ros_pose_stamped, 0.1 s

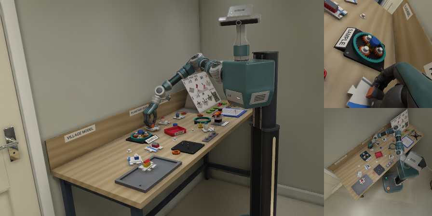R 373 -510 40, -1 0 -100, 94 34 -1, 16, tips 15 32 124, 24 63 125, 7 63 125, -10 40 61, -21 40 55. Base. Camera 876 1110 582, -33 -91 -25, -93 35 -7
pose: {position: {x: 0.3726, y: -0.5104, z: 0.0396}, orientation: {x: -0.575, y: -0.818, z: 0.002, w: 0.002}}
gripper: {position: 0.0157}
thumb: {thumb_x: 0.0153, thumb_y: 0.0321, thumb_z: 0.1241}
index: {index_x: 0.0236, index_y: 0.0631, index_z: 0.1249}
middle: {middle_x: 0.0067, middle_y: 0.0626, middle_z: 0.1251}
ring: {ring_x: -0.0098, ring_y: 0.0400, ring_z: 0.0614}
little: {little_x: -0.0209, little_y: 0.0399, little_z: 0.0555}
base: {forward: 0.0000, left: 0.0000, turn_left: 0.000}

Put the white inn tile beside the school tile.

pose: {position: {x: 0.3730, y: -0.5103, z: 0.0518}, orientation: {x: -0.575, y: -0.818, z: 0.002, w: 0.002}}
gripper: {position: 0.0012}
thumb: {thumb_x: 0.0170, thumb_y: 0.0496, thumb_z: 0.1179}
index: {index_x: 0.0223, index_y: 0.0536, index_z: 0.1220}
middle: {middle_x: 0.0055, middle_y: 0.0536, middle_z: 0.1214}
ring: {ring_x: -0.0098, ring_y: 0.0400, ring_z: 0.0584}
little: {little_x: -0.0209, little_y: 0.0399, little_z: 0.0535}
